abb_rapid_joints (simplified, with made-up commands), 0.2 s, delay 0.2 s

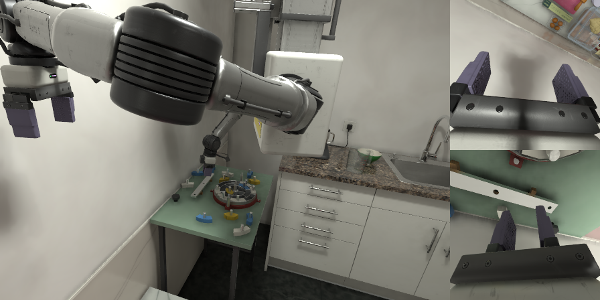R joints 13 75 -66 108 47 -44 31, 285 -440 947, 11 3 -99, -27 96 0, 32. L joints 114 57 -101 95 104 -98 38, 525 358 1427, 0 0 -100, 0 100 0, 94. Torso joints 604. Base. Camera 183 814 1572, 1 -93 -36, -100 -3 6
T_ROB_R: MoveAbsJ [12.9,75.1,-65.6,108.5,46.6,-44.4,31.2], v10, fine, tool0;
T_ROB_R: g_MoveTo 32.4;
T_ROB_L: MoveAbsJ [113.8,57.0,-101.2,95.2,103.6,-97.6,37.9], v10, fine, tool0;
T_ROB_L: g_MoveTo 94.0;
Set_torso [604.1];
Set_base [0.0,0.0,0.0];

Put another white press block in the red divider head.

T_ROB_R: MoveAbsJ [15.0,68.8,-60.8,94.3,48.1,-39.0,37.4], v300, fine, tool0;
T_ROB_R: g_MoveTo 33.8;
